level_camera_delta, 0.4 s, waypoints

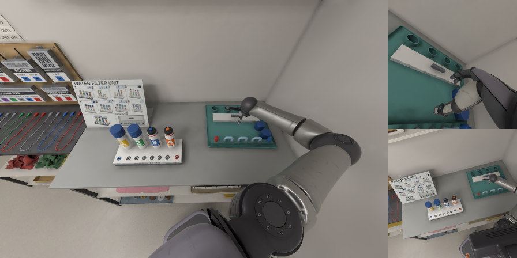R 272 546 512, 0 100 0, 49 0 87, 68, tips 13 -1 105, 20 80 105, 5 80 105, -8 34 55. Base. Head -31 52. Camera 690, 0 78 62, 100 0 0

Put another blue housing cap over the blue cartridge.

R664568535501514499499t500501500i500500500m500499500r500500499 B500500500
